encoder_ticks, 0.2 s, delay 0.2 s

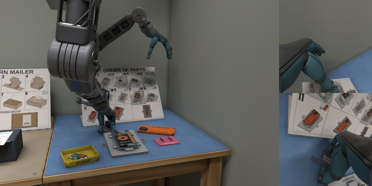R joints -11 7 -71 80 -28 -36 31, 114 143 -3, -1 0 -100, 57 82 0, 30, tips 16 15 107, 16 78 108, 6 43 74, -10 40 66. L joints -11 19 -8 139 6 -89 20, 402 220 329, 0 0 -100, -100 0 0, 96, tips 15 12 123, 21 -106 124, 4 -106 125, -13 -107 122. Torso joints 589. Base. Camera -23 -805 368, 30 93 -20, 95 -30 1
1920,2131,1237,2960,1731,1640,2405,30,16,15,107,16,78,108,6,43,74,-10,40,66,1921,2264,1955,3635,2119,1037,2271,96,15,12,123,21,-106,124,4,-106,125,-13,-107,122,589,0,0,2048

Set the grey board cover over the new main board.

1919,2131,1237,2959,1730,1640,2406,10,16,20,106,16,71,107,6,43,74,-10,40,66,1920,2264,1954,3635,2118,1037,2271,96,15,12,123,21,-106,124,4,-106,125,-13,-107,122,589,0,0,2048
